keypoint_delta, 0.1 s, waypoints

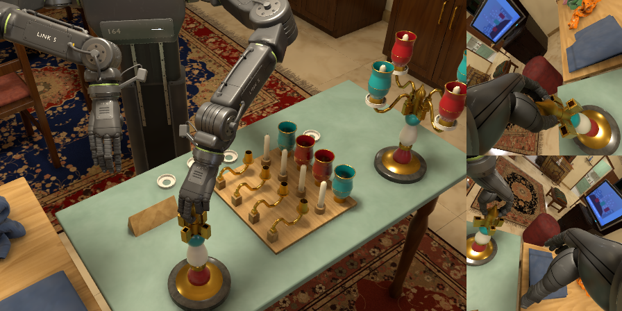R -250 722 818, 0 100 0, 9 0 -100, 81, tips 13 -10 103, 18 89 104, 3 90 105, -11 90 102, -24 88 86. L -88 817 736, 1 100 1, 44 -2 90, 23, tips 14 -23 105, 20 -59 105, 5 -58 105, -8 -34 52, -17 -33 47. Base. Camera 1090, 0 67 74, 100 1 0

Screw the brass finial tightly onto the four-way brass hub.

R499500500501500500501500500 L501499500502501477495499519t501485495i499508498m500506498r500500499l500500499 B500500499
